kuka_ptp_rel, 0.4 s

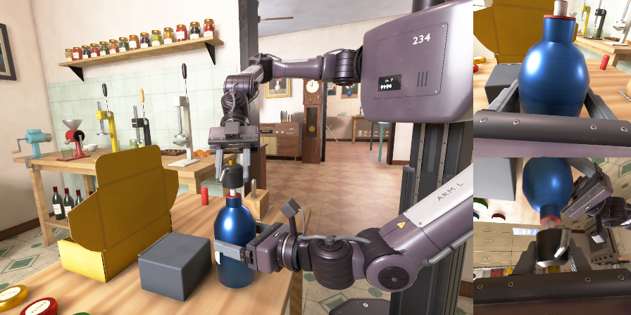R joints 97 44 -113 94 -25 9 -93, 614 -63 996, 38 62 -69, -85 53 0, 45. L joints 56 18 -112 51 35 27 -101, 614 -65 858, 41 -91 -9, -91 -42 0, 92. Torso joints 762. Base. Camera 824 367 1126, -45 -87 -19, -89 46 -4

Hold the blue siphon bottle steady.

R: PTP_REL {A1 -2.88, A2 -0.95, A3 -0.63, A4 -1.62, A5 2.30, A6 -0.75, A7 -1.52}
R: GRIP(35.1)
L: GRIP(81.7)
